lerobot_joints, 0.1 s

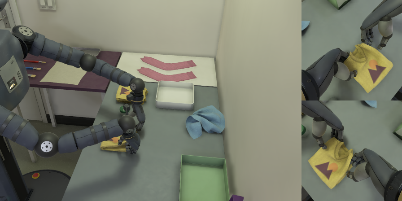R joints 52 5 -44 53 54 -83 20, 578 -9 47, -59 17 -79, 79 34 -52, 24, tips 15 27 124, 21 66 125, 4 66 125, -13 67 121, -28 69 109. L joints 57 21 -60 59 73 -78 17, 580 107 47, -59 -17 -79, -79 34 51, 24, tips 15 -28 124, 21 -67 125, 4 -66 125, -13 -66 121, -28 -69 109. Torso joints 737. Base. Camera 804 -962 1042, -8 79 -60, 99 11 1
{"right_j1.pos": 52.4, "right_j2.pos": 4.9, "right_j3.pos": -44.3, "right_j4.pos": 53.2, "right_j5.pos": 53.5, "right_j6.pos": -83.4, "right_j7.pos": 19.9, "right_grip.pos": 25, "right_thumb_x.pos": 15.0, "right_thumb_y.pos": 27.3, "right_thumb_z.pos": 124.3, "right_index_x.pos": 21.1, "right_index_y.pos": 66.2, "right_index_z.pos": 125.1, "right_middle_x.pos": 3.6, "right_middle_y.pos": 66.5, "right_middle_z.pos": 125.2, "right_ring_x.pos": -12.7, "right_ring_y.pos": 67.0, "right_ring_z.pos": 121.3, "right_little_x.pos": -27.6, "right_little_y.pos": 69.2, "right_little_z.pos": 108.9, "left_j1.pos": 57.0, "left_j2.pos": 21.4, "left_j3.pos": -59.5, "left_j4.pos": 58.7, "left_j5.pos": 73.1, "left_j6.pos": -77.6, "left_j7.pos": 17.1, "left_grip.pos": 25, "left_thumb_x.pos": 15.0, "left_thumb_y.pos": -27.5, "left_thumb_z.pos": 124.3, "left_index_x.pos": 20.9, "left_index_y.pos": -66.5, "left_index_z.pos": 125.1, "left_middle_x.pos": 3.7, "left_middle_y.pos": -66.5, "left_middle_z.pos": 125.3, "left_ring_x.pos": -12.6, "left_ring_y.pos": -66.5, "left_ring_z.pos": 121.4, "left_little_x.pos": -27.7, "left_little_y.pos": -68.8, "left_little_z.pos": 109.1, "t1.pos": 736.8, "forward.pos": 0.0, "left.pos": 0.0, "turn_left.pos": 0.0}

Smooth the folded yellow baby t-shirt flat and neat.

{"right_j1.pos": 52.3, "right_j2.pos": 5.3, "right_j3.pos": -44.4, "right_j4.pos": 54.1, "right_j5.pos": 52.6, "right_j6.pos": -82.5, "right_j7.pos": 20.4, "right_grip.pos": 25, "right_thumb_x.pos": 15.0, "right_thumb_y.pos": 27.5, "right_thumb_z.pos": 124.3, "right_index_x.pos": 21.3, "right_index_y.pos": 67.1, "right_index_z.pos": 124.9, "right_middle_x.pos": 3.5, "right_middle_y.pos": 66.6, "right_middle_z.pos": 124.5, "right_ring_x.pos": -12.7, "right_ring_y.pos": 67.1, "right_ring_z.pos": 121.3, "right_little_x.pos": -27.5, "right_little_y.pos": 69.2, "right_little_z.pos": 108.9, "left_j1.pos": 57.4, "left_j2.pos": 20.8, "left_j3.pos": -59.4, "left_j4.pos": 57.3, "left_j5.pos": 73.0, "left_j6.pos": -77.2, "left_j7.pos": 16.2, "left_grip.pos": 25, "left_thumb_x.pos": 14.9, "left_thumb_y.pos": -27.6, "left_thumb_z.pos": 124.3, "left_index_x.pos": 21.0, "left_index_y.pos": -66.4, "left_index_z.pos": 125.1, "left_middle_x.pos": 3.7, "left_middle_y.pos": -66.5, "left_middle_z.pos": 125.3, "left_ring_x.pos": -12.6, "left_ring_y.pos": -66.5, "left_ring_z.pos": 121.4, "left_little_x.pos": -27.2, "left_little_y.pos": -69.0, "left_little_z.pos": 108.7, "t1.pos": 736.8, "forward.pos": 0.0, "left.pos": 0.0, "turn_left.pos": 0.0}
